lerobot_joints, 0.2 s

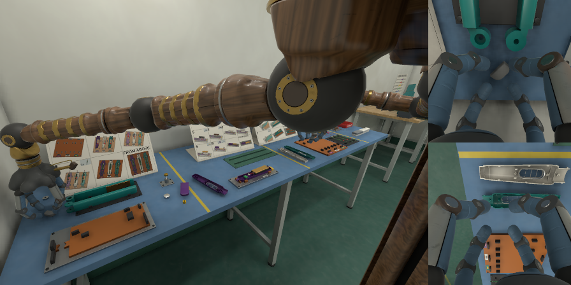R joints 74 74 -88 108 75 -97 70, 610 -451 929, 0 0 -100, 80 -60 0, 48, tips 0 -34 179, 34 0 179, 0 34 179, -34 0 179. L joints 22 75 89 50 -78 -81 -18, 629 819 834, 0 0 -100, -58 -81 0, 47, tips 0 34 179, 35 0 179, 0 -33 179, -35 0 179. Torso joints 324. Base. Camera -125 494 1339, 84 -38 -39, -40 -91 2
{"right_j1.pos": 73.8, "right_j2.pos": 73.6, "right_j3.pos": -88.2, "right_j4.pos": 108.1, "right_j5.pos": 74.7, "right_j6.pos": -96.6, "right_j7.pos": 69.7, "right_grip.pos": 25, "right_thumb_x.pos": 0.0, "right_thumb_y.pos": -34.1, "right_thumb_z.pos": 179.1, "right_index_x.pos": 34.3, "right_index_y.pos": -0.4, "right_index_z.pos": 179.2, "right_middle_x.pos": 0.3, "right_middle_y.pos": 33.9, "right_middle_z.pos": 179.1, "right_ring_x.pos": -34.0, "right_ring_y.pos": -0.2, "right_ring_z.pos": 178.9, "left_j1.pos": 21.9, "left_j2.pos": 75.3, "left_j3.pos": 88.9, "left_j4.pos": 50.0, "left_j5.pos": -77.9, "left_j6.pos": -81.3, "left_j7.pos": -18.1, "left_grip.pos": 24, "left_thumb_x.pos": 0.0, "left_thumb_y.pos": 33.6, "left_thumb_z.pos": 178.8, "left_index_x.pos": 34.8, "left_index_y.pos": 0.2, "left_index_z.pos": 178.6, "left_middle_x.pos": -0.1, "left_middle_y.pos": -33.2, "left_middle_z.pos": 178.8, "left_ring_x.pos": -34.6, "left_ring_y.pos": -0.2, "left_ring_z.pos": 179.0, "t1.pos": 324.5, "forward.pos": 0.0, "left.pos": 0.0, "turn_left.pos": 0.0}

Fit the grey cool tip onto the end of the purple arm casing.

{"right_j1.pos": 73.8, "right_j2.pos": 73.6, "right_j3.pos": -88.3, "right_j4.pos": 108.1, "right_j5.pos": 74.7, "right_j6.pos": -96.6, "right_j7.pos": 69.7, "right_grip.pos": 25, "right_thumb_x.pos": 0.0, "right_thumb_y.pos": -34.2, "right_thumb_z.pos": 179.1, "right_index_x.pos": 35.1, "right_index_y.pos": -0.4, "right_index_z.pos": 179.1, "right_middle_x.pos": -0.4, "right_middle_y.pos": 34.6, "right_middle_z.pos": 179.1, "right_ring_x.pos": -34.3, "right_ring_y.pos": -0.5, "right_ring_z.pos": 178.8, "left_j1.pos": 22.1, "left_j2.pos": 74.5, "left_j3.pos": 88.9, "left_j4.pos": 49.6, "left_j5.pos": -77.3, "left_j6.pos": -80.5, "left_j7.pos": -17.9, "left_grip.pos": 24, "left_thumb_x.pos": 0.0, "left_thumb_y.pos": 33.8, "left_thumb_z.pos": 177.9, "left_index_x.pos": 35.2, "left_index_y.pos": 0.3, "left_index_z.pos": 179.2, "left_middle_x.pos": -0.1, "left_middle_y.pos": -33.5, "left_middle_z.pos": 179.0, "left_ring_x.pos": -35.1, "left_ring_y.pos": -0.2, "left_ring_z.pos": 179.2, "t1.pos": 324.5, "forward.pos": 0.2, "left.pos": 0.0, "turn_left.pos": 0.0}
